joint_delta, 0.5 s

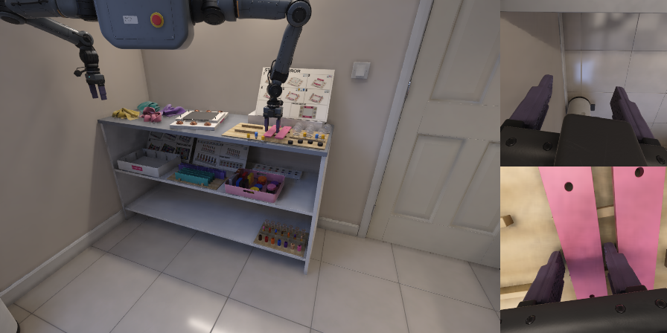R joints 58 96 -121 110 -28 -15 -64, 150 -522 850, 0 0 -100, -37 -93 0, 52. L joints 88 89 -112 121 -69 -12 87, 301 450 991, 0 0 -100, -53 -85 0, 76. Torso joints 712. Base. Camera -1108 -375 1239, 90 -2 -44, -2 -100 1

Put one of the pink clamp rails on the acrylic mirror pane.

R500500500500500500500482 B500500500
